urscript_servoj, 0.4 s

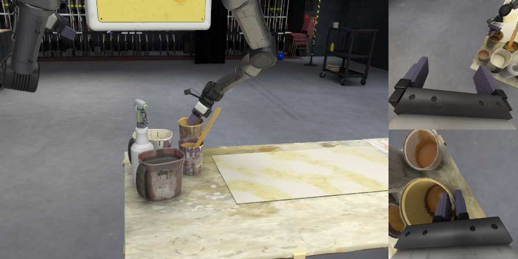R joints 28 43 -66 67 -84 34 -60, 464 -291 155, 22 51 -83, 84 -53 -10, 12. L joints 26 18 2 108 68 -90 118, 550 207 565, 40 -77 -50, -90 -24 -36, 94. Torso joints 660. Base. Camera -917 187 665, 88 -31 -35, -33 -94 2
servoj([0.4852, 0.7489, -1.1576, 1.1760, -1.4661, 0.5958, -1.0489]) # right
rq_move(221) # right
servoj([0.4511, 0.3189, 0.0279, 1.8782, 1.1868, -1.5688, 2.0560]) # left
rq_move(0) # left
set_torso([0.660])
set_base([0.000, 0.000, 0.0000])

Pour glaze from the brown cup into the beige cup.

servoj([0.6576, 0.7153, -1.3301, 1.2220, -1.7899, 0.7229, -0.7449]) # right
rq_move(251) # right
